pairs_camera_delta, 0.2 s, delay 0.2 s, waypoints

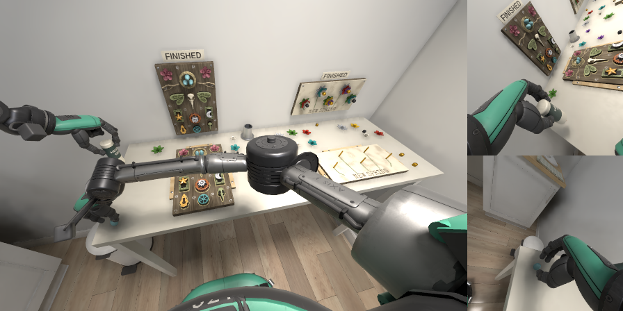R -363 181 451, -1 71 71, -99 -10 8, 23, tips 15 28 124, 23 66 126, 6 66 125, -10 40 66, -21 39 59. L -392 -28 487, 4 62 78, -48 70 -53, 28, tips 15 -25 124, 24 -67 125, 6 -68 125, -10 -43 55, -22 -42 51. Base. Head -12 42. Camera 499, 1 -69 -72

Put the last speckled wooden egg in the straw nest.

R: position x=-1 y=+7 z=+8 rotation rx=+0.0 ry=+0.0 rz=+0.0 grip=-1 thumb thumb_x=+0 thumb_y=+0 thumb_z=+0 index index_x=+0 index_y=+0 index_z=+0 middle middle_x=+0 middle_y=+0 middle_z=+0 ring ring_x=+0 ring_y=+0 ring_z=+0 little little_x=+0 little_y=+0 little_z=+0 | L: position x=+1 y=+0 z=-1 grip=-15 thumb thumb_x=+0 thumb_y=-9 thumb_z=-2 index index_x=-1 index_y=+4 index_z=-1 middle middle_x=+0 middle_y=+3 middle_z=-1 ring ring_x=+0 ring_y=+0 ring_z=+0 little little_x=+1 little_y=+1 little_z=+1 | base forward=+0 left=+0 turn_left=+0.0 | head pan=+0.0 tilt=-0.1
